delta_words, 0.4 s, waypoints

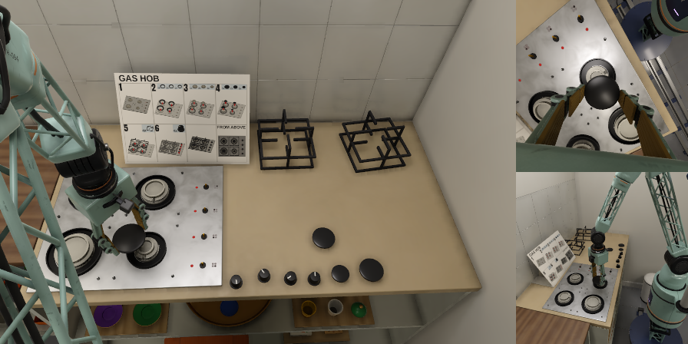R -324 917 492, 3 100 1, -62 2 -78, 86. Camera 1005, 2 79 61, 100 -3 0

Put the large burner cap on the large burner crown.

R left 122 down 6 near 9 tipleft 2 close 4
